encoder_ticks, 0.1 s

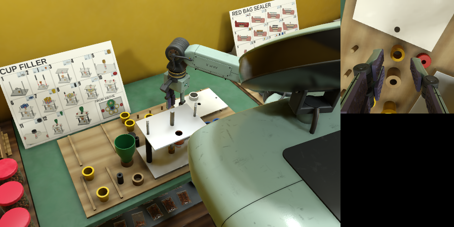R joints 54 97 -84 98 -82 95 -75, 744 -39 78, 0 0 -100, -87 -50 0, 37. Torso joints 617. Base. Camera -91 338 864, 68 -29 -67, -38 -93 2
2660,3156,1097,3160,1117,3132,1194,37,617,0,0,2048

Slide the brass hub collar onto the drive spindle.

2662,3151,1092,3165,1112,3127,1195,37,617,0,0,2048
